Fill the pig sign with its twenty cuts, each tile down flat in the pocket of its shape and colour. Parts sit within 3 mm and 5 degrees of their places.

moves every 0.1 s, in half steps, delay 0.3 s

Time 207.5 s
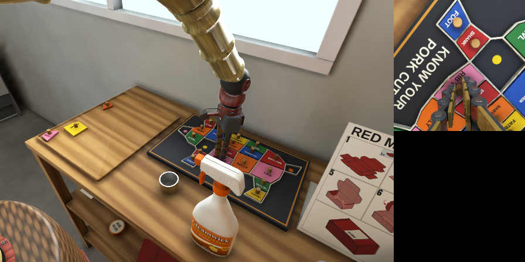C539 R526637388500600500483500598010e472496334

hold
hold
hold
hold
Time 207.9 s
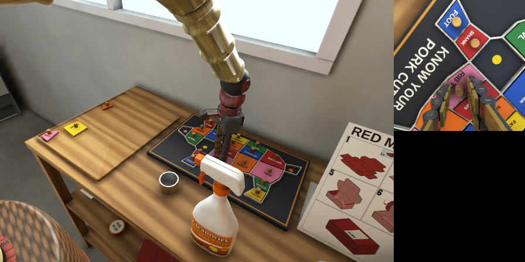C539 R526638388500600500483500598031e472496334

hold
R500494496
hold
R501492497
R499486498
R497476499
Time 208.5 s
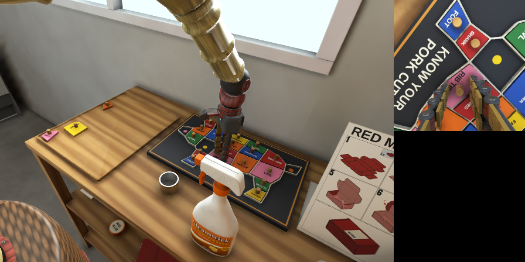C539 R526637388500600500483500598034e472496334

R492468502
R483464506
R463470520500506500500
R440478537500512500500
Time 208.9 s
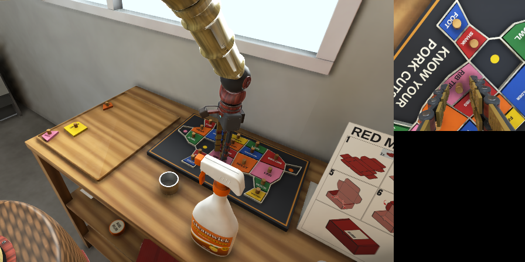C539 R526634388500600500483500598034e471494333

R415490554500520500500
R397494564500526500500
R388498568501528502500
R387498569501530502500
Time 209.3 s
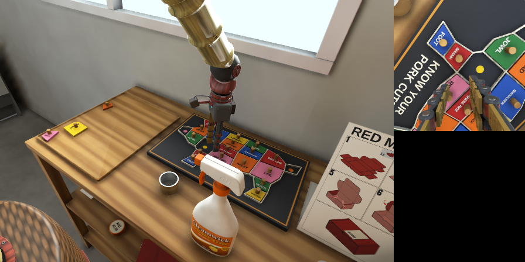C539 R517630394500600500488500599034e466490334

R387496569501532502500
R387496571503532501500
R389496570503532501500
R388496568501530502500
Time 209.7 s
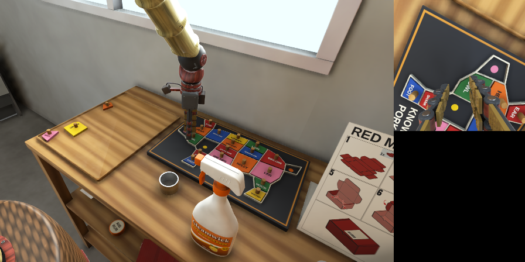C539 R493630409500600499510501600034e454489341

R387496569501530502500
R387496569503532501500
R387496571503532501500
R389496570502532504500
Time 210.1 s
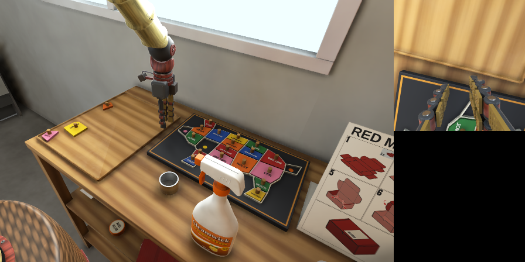C539 R470630423501600499532501595034e442490349

R389496570502532504500
R388496568501532502500
R387496569503530501500
R388500566503530501500
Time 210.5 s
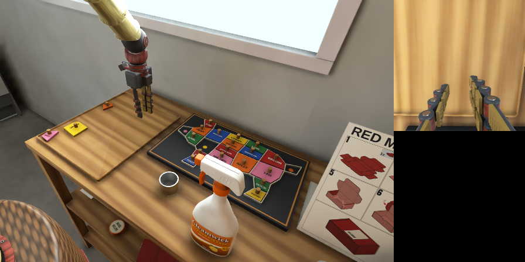C539 R446630438500600499553501585034e430494357

R388504568503532501500
R392510566501530502500
R404514559501526502500
R421514548503520501500
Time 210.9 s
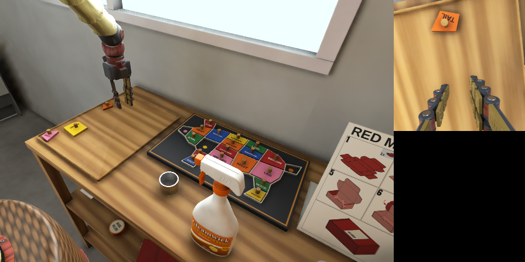C539 R423630453501600499570500571034e418500365

R446510532503512501500
R468504517503506501500
R488500503
hold
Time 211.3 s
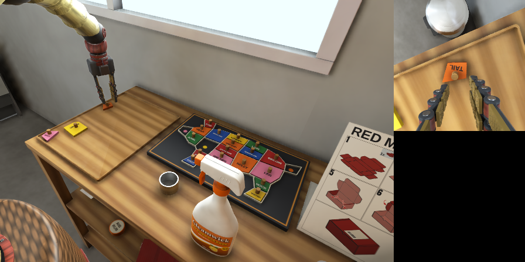C539 R403634465501600499581500558034e407512372

hold
hold
R500516496501500502466
R499534494
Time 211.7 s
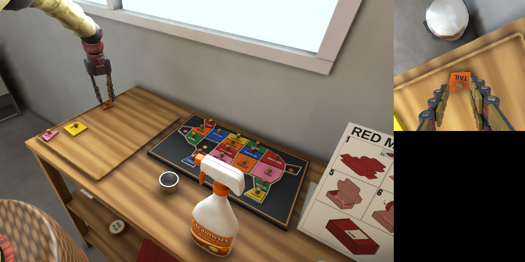C539 R401634467500600500582500557034e405515373

R499532494500500500500
hold
hold
hold
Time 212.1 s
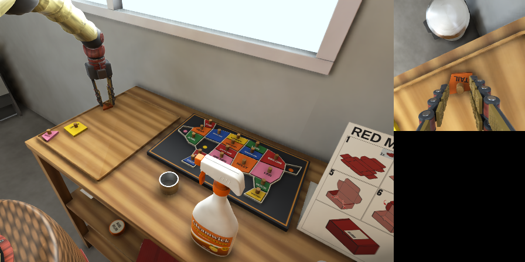C539 R401639466500600500582500557033e405517374

hold
hold
R501484497
R503468496
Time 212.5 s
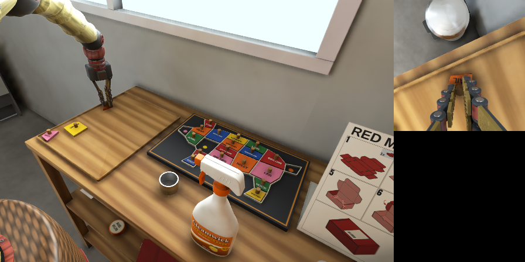C539 R401640466500600500582500557011e405518374

R510448493
R523442483500496500500
R549444472500488500500
R574456461500482500500
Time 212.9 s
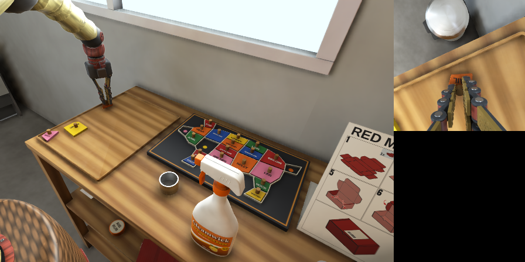C539 R401636467500600500582500557010e405516374

R599476451498474501500
R613488444497466499500
R619498439499460498500
R619496439499458498500
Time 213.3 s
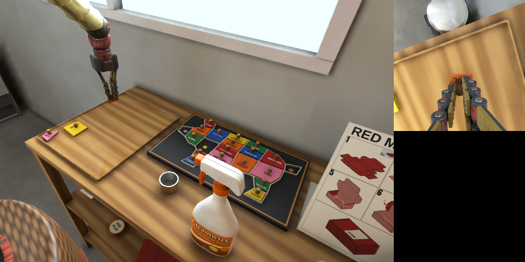C539 R413627461500600501577500564010e410506369

R619496437499458498500
R619494439499458498500
R621496438499460498500
R621496438499460498500
